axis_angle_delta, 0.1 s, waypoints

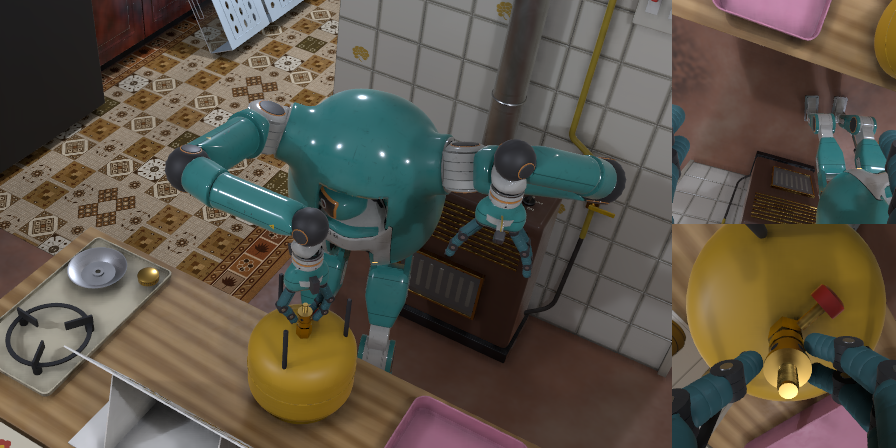R 490 -13 245, 0 0 -100, -64 77 0, 28, tips 0 -23 145, 12 22 146, -12 22 147. L 394 318 417, 0 0 -100, 0 -100 0, 126, tips 0 75 145, 12 -74 147, -12 -74 147. Base. Camera 1617 259 1524, -73 -15 -66, -25 96 7

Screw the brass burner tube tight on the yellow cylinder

right position: 0.0 0.2 0.0; rotation: 0.00 0.00 1.00 39.9; gripper: 2.8; thumb: 0.0 0.0 0.0; index: 0.0 0.0 0.0; middle: 0.0 -0.1 0.0
left position: 0.0 0.0 0.0; rotation: 0.15 0.98 -0.15 0.2
base: 0.0 0.0 0.0
